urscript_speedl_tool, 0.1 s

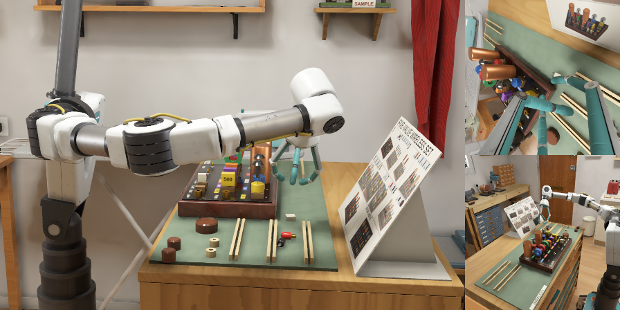R 152 392 1451, -6 79 61, -17 59 -79, 58, tips 0 54 154, 23 13 199, -23 13 199. Base. Camera 527, 0 23 97, 100 -1 0

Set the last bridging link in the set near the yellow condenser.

speedl(in_tool([-0.001, 0.055, 0.114, 0.08, -0.03, -0.39]), a=5)
rq_move(170)
set_thumb([0.000, 0.000, 0.000])
set_index([0.000, 0.000, 0.000])
set_middle([0.000, 0.000, 0.000])
set_base([0.000, 0.000, 0.00])
